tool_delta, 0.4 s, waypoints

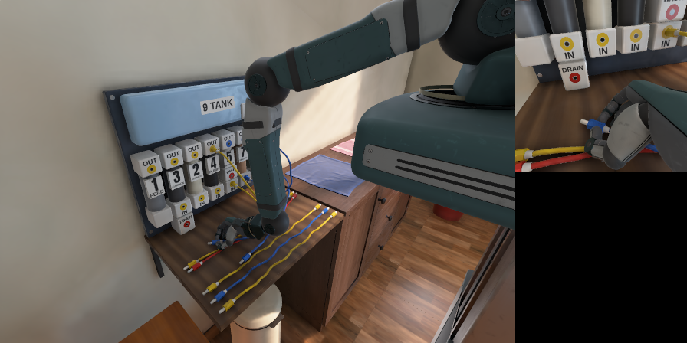R -146 550 583, -68 70 -21, -29 0 96, 3, tips 20 32 107, 18 56 109, 7 44 68. Camera 550, -1 45 89, 100 2 0

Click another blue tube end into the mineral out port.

R507499498501499499497t499509495i503488493m500500495
